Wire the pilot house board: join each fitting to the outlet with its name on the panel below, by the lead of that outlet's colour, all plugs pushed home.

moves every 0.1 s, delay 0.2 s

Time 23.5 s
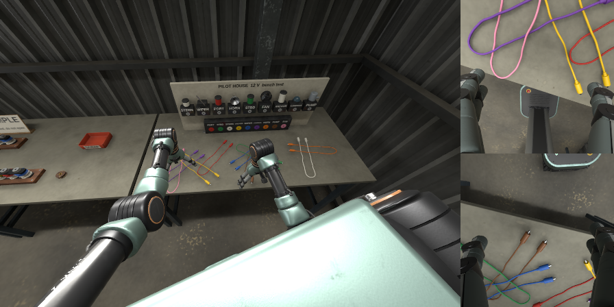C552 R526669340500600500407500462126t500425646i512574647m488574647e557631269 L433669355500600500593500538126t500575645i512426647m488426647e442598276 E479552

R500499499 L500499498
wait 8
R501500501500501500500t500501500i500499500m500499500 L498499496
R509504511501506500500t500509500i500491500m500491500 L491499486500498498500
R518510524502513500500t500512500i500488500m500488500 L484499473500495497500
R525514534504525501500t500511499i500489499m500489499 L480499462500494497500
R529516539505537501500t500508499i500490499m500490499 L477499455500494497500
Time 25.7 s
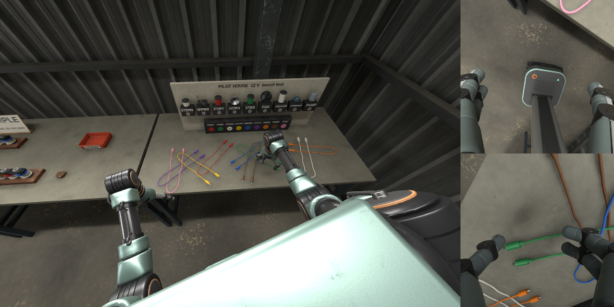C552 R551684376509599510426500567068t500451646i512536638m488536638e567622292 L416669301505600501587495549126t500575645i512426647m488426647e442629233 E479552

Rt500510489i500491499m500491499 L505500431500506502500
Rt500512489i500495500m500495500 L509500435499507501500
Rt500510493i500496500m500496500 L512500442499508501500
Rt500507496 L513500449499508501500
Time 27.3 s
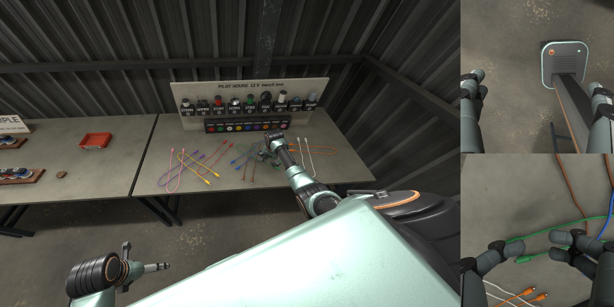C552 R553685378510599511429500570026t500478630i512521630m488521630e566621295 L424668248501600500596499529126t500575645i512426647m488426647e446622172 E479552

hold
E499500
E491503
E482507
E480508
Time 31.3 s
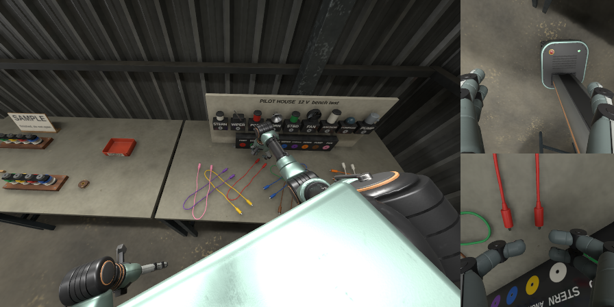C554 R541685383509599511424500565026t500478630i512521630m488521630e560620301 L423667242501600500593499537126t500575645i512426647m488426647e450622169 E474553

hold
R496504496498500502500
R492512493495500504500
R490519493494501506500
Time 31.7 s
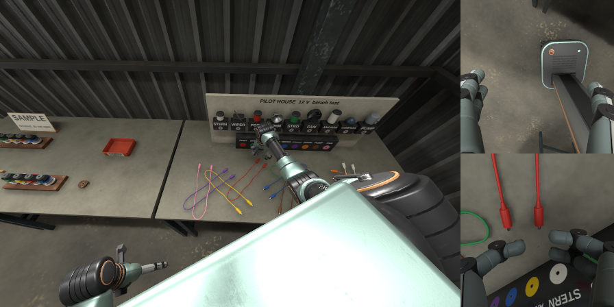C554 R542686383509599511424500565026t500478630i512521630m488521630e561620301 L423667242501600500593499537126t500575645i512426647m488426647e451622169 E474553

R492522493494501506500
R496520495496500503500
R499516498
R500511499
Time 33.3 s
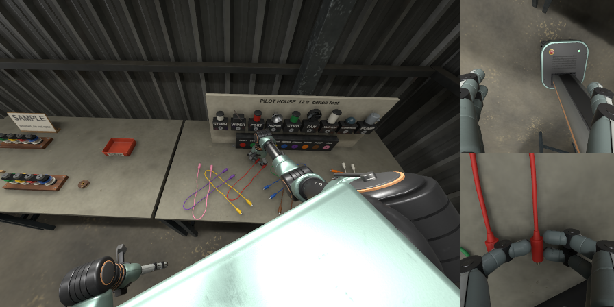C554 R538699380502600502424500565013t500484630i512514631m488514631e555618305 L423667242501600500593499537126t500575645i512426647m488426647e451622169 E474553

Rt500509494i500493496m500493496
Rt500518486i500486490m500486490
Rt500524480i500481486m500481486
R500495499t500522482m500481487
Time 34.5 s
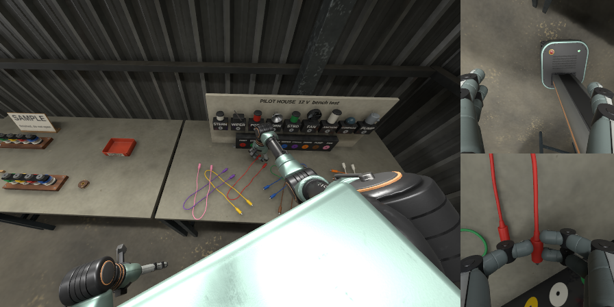C554 R538688380502600502424500565007t500487629i512511631m488512630e559619303 L423667242501600500593499537126t500575645i512426647m488426647e451622169 E474553

hold
hold
hold
Ri500479484m500479486
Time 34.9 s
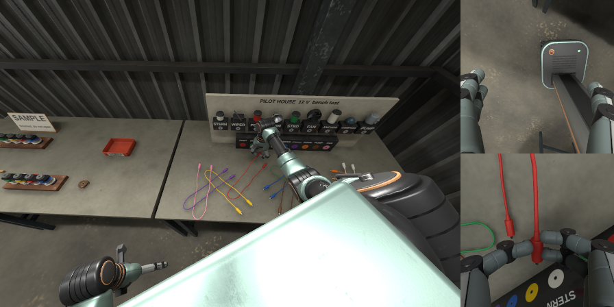C554 R538682380502600502424500565007t500487629i512511631m488512630e561619303 L423667242501600500593499537126t500575645i512426647m488426647e451622169 E474553

hold
R499499499
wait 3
R499499486500505500500
R497499472500511500500
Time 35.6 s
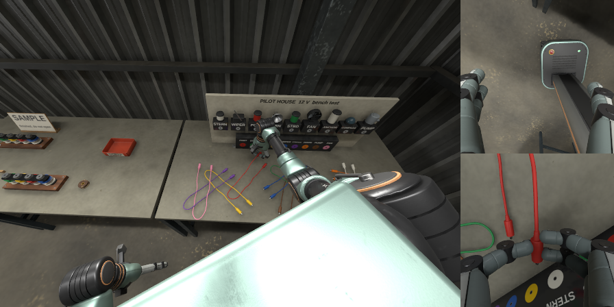C554 R538682380502600502424500565007t500487629i512511631m488512630e561619303 L423667242501600500593499537126t500575645i512426647m488426647e451622169 E474553

R496500458500519500500
R496499450501527500500
R495500447501532499500
R495500449500534499500
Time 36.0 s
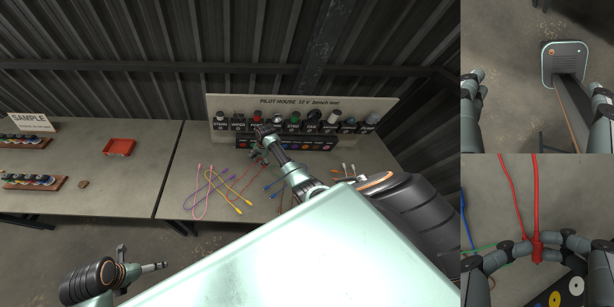C554 R537682367502600502439500580007t500487629i512511631m488512630e565622294 L423667242501600500593499537126t500575645i512426647m488426647e451622169 E474553

R495500451499535499500t500522483i500478483
R495501451499535499500
R495503450500534499500
R495508451500533499500
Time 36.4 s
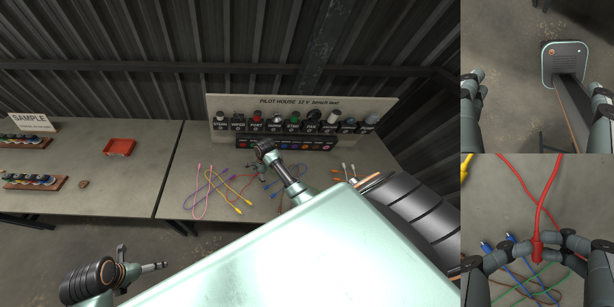C554 R535682346505600501486500599007t500487629i512511631m488511630e570627277 L423667242501600500593499537126t500575645i512426647m488426647e451622169 E474553

R497521464499529499500
R498533481499522499500
R499535493499512499500
R500528499500504500500
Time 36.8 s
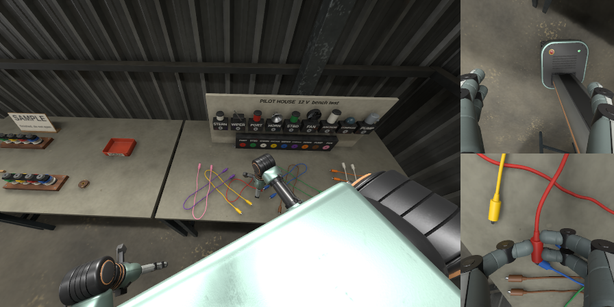C554 R534689329506600498530500595007t500487629i512511631m488511630e569629262 L423667243501600500593499537126t500575645i512426647m488426647e451622170 E474553

R500515501
R500506500t500517488i500483487m500483490
R500501499t500506496i500493496m500494497
Rt500499500i500501500m500501500
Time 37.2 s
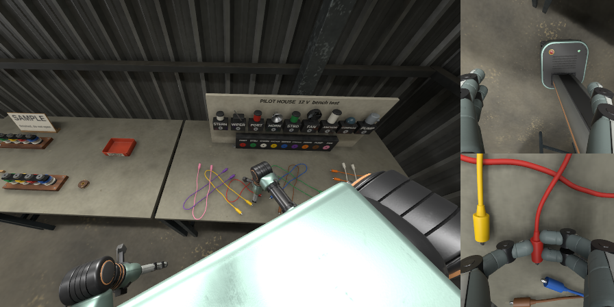C554 R533699327506600497537500593007t500487629i512511631m488511630e566630259 L423667242501600500593499537126t500575645i512426647m488426647e451622169 E474553

Rt500498500i500502500m500502500
Rt500497500i500503500m500504500
Rt500496500i500504500m500505500
Rt500492500i500509499m500508500
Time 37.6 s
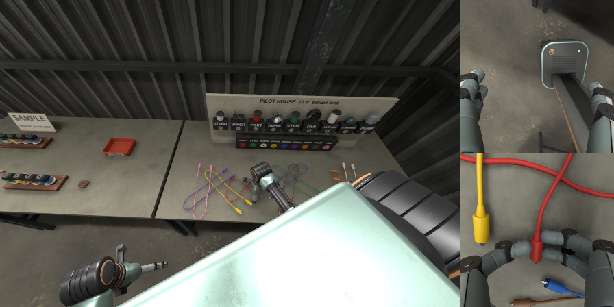C554 R533699327506600497537500593011t500485629i512512631m488513631e566630259 L423667242501600500593499537126t500575645i512426647m488426647e451622169 E474553

Rt500494500
Rt500497500i500505499
hold
hold
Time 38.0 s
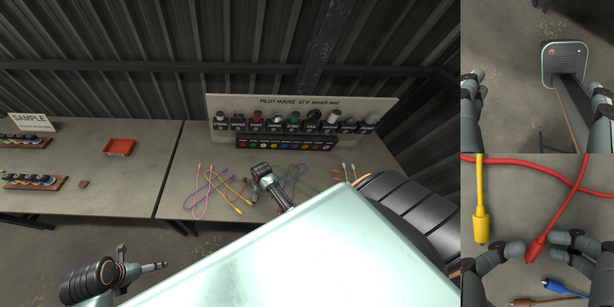C554 R533699327506600497536500593025t500478629i512520631m488520631e566630259 L423667242501600500593499537126t500575645i512426647m488426647e451622169 E474553

hold
hold
hold
R501485499
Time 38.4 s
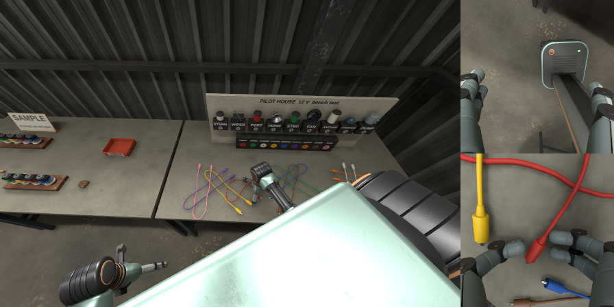C554 R533699327506600497536500593026t500478629i512521630m488521631e566630259 L423667242501600500593499537126t500575645i512426647m488426647e451622169 E474553

R502471501500499500500
R510462508500491499500
R520463517499481499500
R531474527499471498500
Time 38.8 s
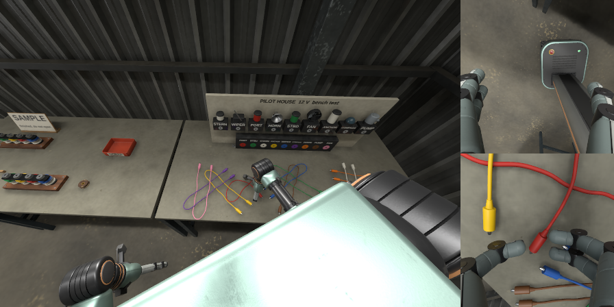C554 R534691328506600498535500594026t500478629i512521630m488521631e568630259 L423667242501600500593499537126t500575645i512426647m488426647e451622169 E474553

R537490532500464497500
R540498534500461497500
R538499533500462497500
R538499533501463497500
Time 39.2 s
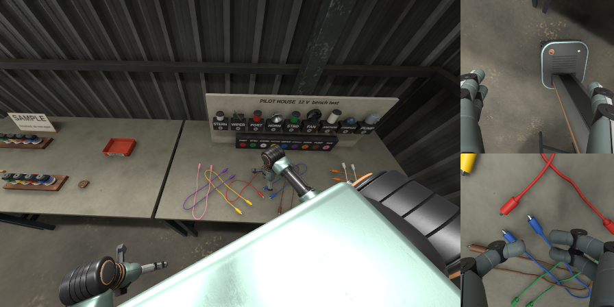C554 R547683340510600501490500600026t500478629i512521630m488521631e581625270 L423667242501600500593499537126t500575645i512426647m488426647e450622169 E474553

R536499530502468498500
R530499526502476499500
R523499520501485499500
R512499510501493499500
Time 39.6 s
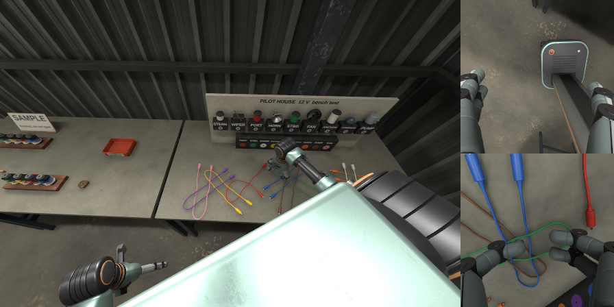C554 R563683354511599508444500583026t500478629i512521630m488521631e592617279 L423667242501600500593499537126t500575645i512426647m488426647e450622169 E474553

hold
hold
R499499498500500500500
hold
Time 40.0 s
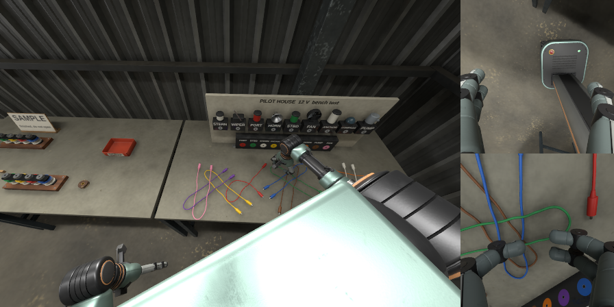C554 R567683358511599509436500577026t500478629i512521630m488521631e596614282 L423667242501600500593499537126t500575645i512426647m488426647e450622169 E474553

R500499499
B501500501
B506496511
B513491527
B520487540
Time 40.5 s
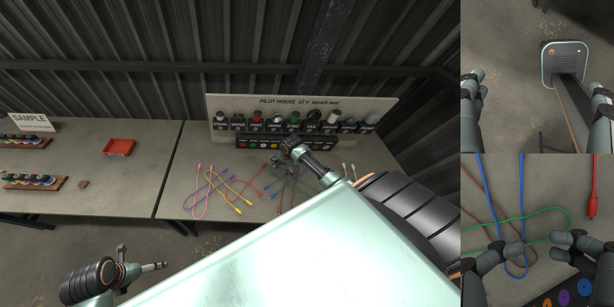C554 R567683358511599509436500577026t500478629i512521630m488521631e595614282 L423667242501600500593499537126t500575645i512426647m488426647e450622169 E474553

B520488540
B515491528
hold
hold
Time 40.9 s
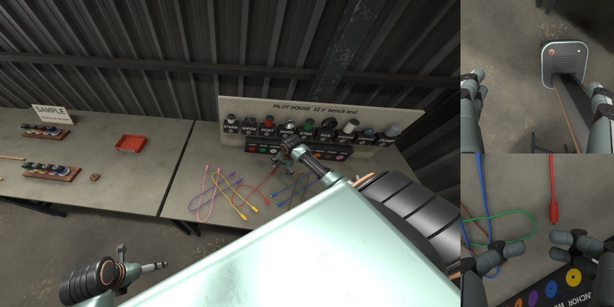C554 R567683358511599509436500577026t500478629i512521630m488521631e595614282 L423667242501600500593499537126t500575645i512426647m488426647e450622169 E474553

hold
hold
hold
hold
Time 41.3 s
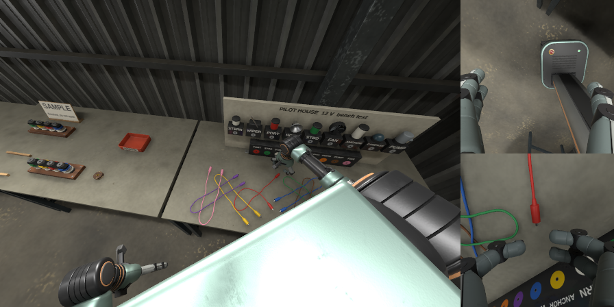C554 R567682358511599509436500577026t500478629i512521630m488521631e596613282 L423667242501600500593499537126t500575645i512426647m488426647e450621168 E474553

hold
hold
hold
hold
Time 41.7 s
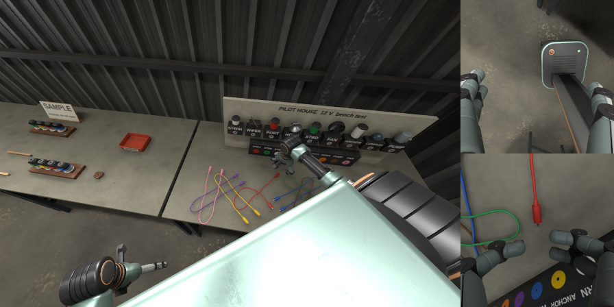C554 R567683358511599509436500577026t500478629i512521630m488521631e596613282 L423667242501600500593499537126t500575645i512426647m488426647e450622168 E474553

R497507495500499500500
R494518494499498501500
R492526493499497502500
R493529494499497502500
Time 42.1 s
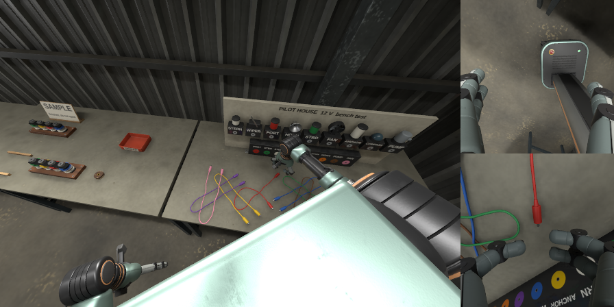C554 R567684358511599509435500576026t500478629i512521630m488521631e595614282 L423667242501600500593499537126t500575645i512426647m488426647e450622169 E474553

R495526495
R498520497
R500513498
R500507499
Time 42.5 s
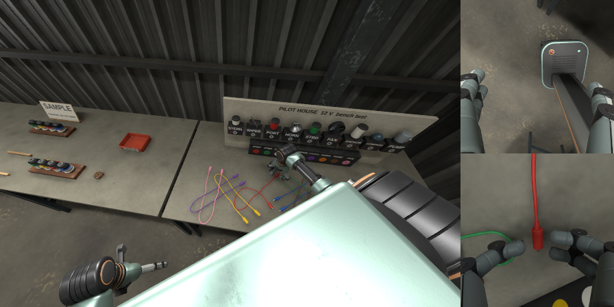C554 R564696355508599508433500574026t500478629i512521630m488521631e589619279 L423667242501600500593499537126t500575645i512426647m488426647e450622169 E474553

R500502500
hold
hold
Rt500506500i500495500m500495500
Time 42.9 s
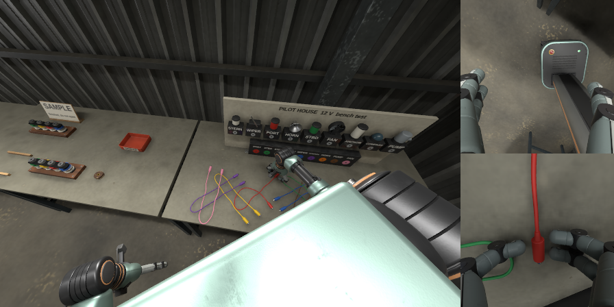C554 R564700355508599508433500574026t500478629i512521630m488521631e586620279 L423667242501600500593499537126t500575645i512426647m488426647e450622169 E474553

hold
Ri500495500m500495500
Rt500503500i500495500m500495500
Ri500495500m500495500
Rt500502500i500495500m500495500
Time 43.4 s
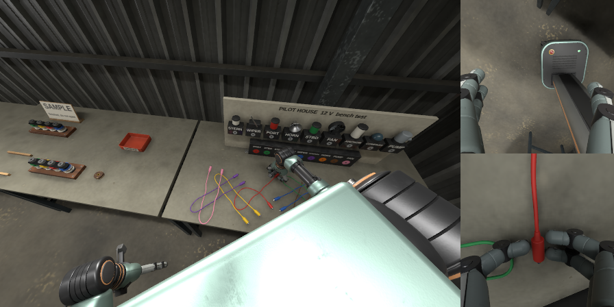C554 R564700355508599508433500574017t500483629i512517630m488517631e586620279 L423667242501600500593499537126t500575645i512426647m488426647e450622169 E474553

Rt500498500i500495500m500499500
Rt500503497i500497498m500497498
Rt500514491i500490494m500489493
Rt500522484i500484489m500483489
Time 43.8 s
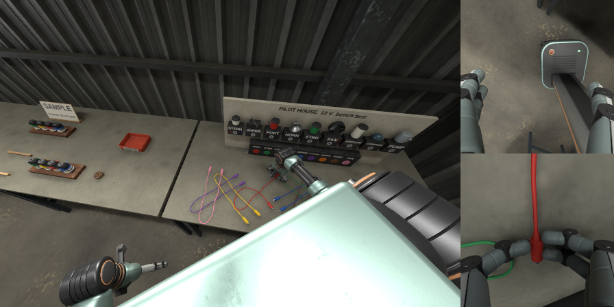C554 R564700355508599508433500574012t500484630i512512631m488513631e586620279 L423667242501600500593499537126t500575645i512426647m488426647e450622169 E474553

R500497499t500522484i500482488m500482489
R500494499t500523484i500481488m500480488
R500488499t500522483i500481487
R499482499t500522483i500480487m500478487
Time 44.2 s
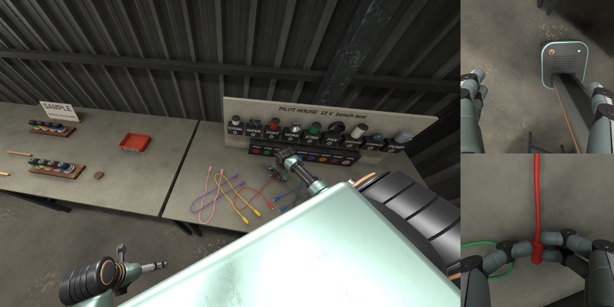C554 R564700355508599508433500574007t500487628i512510630m488511629e586620279 L423667242501600500593499537126t500575645i512426647m488426647e450622169 E474553

R500477499t500523482i500479486
R500472499
R500471499
R500475499
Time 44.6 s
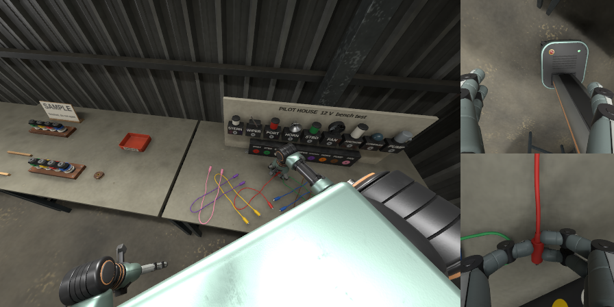C554 R564693355508599508433500574006t500488628i512510631m488511630e590618279 L423667242501600500593499537126t500575645i512426647m488426647e450622169 E474553

R500482499
hold
hold
hold
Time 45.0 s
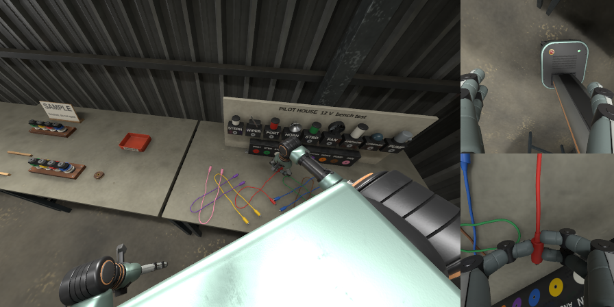C554 R564683355508599508433500574006t500488629i512510631m488511630e596614281 L423667242501600500593499537126t500575645i512426647m488426647e450622169 E474553

hold
hold
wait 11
R486498498500497500500
R471498497500494500500
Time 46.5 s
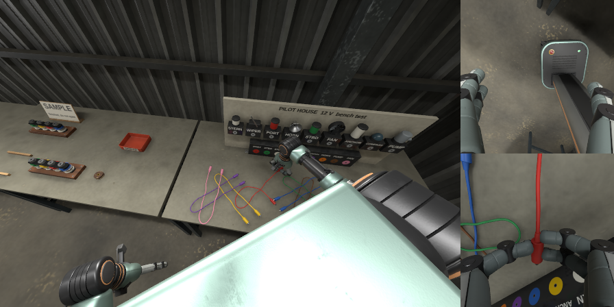C554 R564682355508599508433500574006t500488629i512510631m488511630e596614281 L423667242501600500593499537126t500575645i512426647m488426647e450622169 E474553

R456499495500487500500
R448499495499480500500
R445499501499475500500
R449499511499472500500
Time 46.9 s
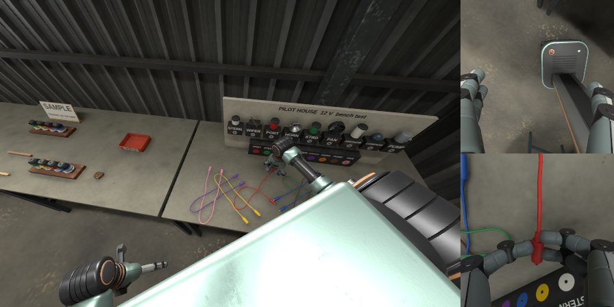C554 R553682354507599509425500567006t500488629i512510631m488511630e586620279 L423667242501600500593499537126t500575645i512426647m488426647e450622169 E474553

R469500530499471500500
R490502546499472501500
R503509549499477501500
R507517540500483501500
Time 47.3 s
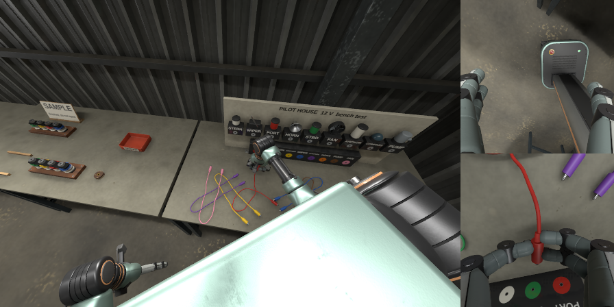C554 R534683360504600509406501533006t500488629i512510631m488511630e567627283 L423667242501600500593499537126t500575645i512426647m488426647e451622169 E474553

R506519528500490500500
R503516516
R501509506
hold
